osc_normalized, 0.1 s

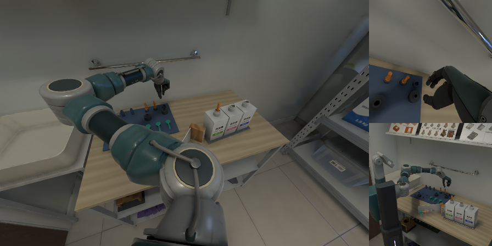R 269 -719 155, -1 -1 -100, 4 -100 1, 24, tips 15 28 125, 24 66 126, 7 67 126, -10 40 66, -21 39 60. Base. Head -84 45. Camera 61 -86 566, 7 -70 -71, -99 -10 0

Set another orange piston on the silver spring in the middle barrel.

[0.116, -0.054, -0.060, 0.004, -0.004, -0.039, 0.51, 0.000, 0.000, 0.000, 0.000, 0.000, 0.000, 0.000, 0.000, 0.000, 0.000, 0.000, 0.000, 0.000, 0.000, 0.000, 0.000, 0.000, 0.000, 0.000, 0.000]
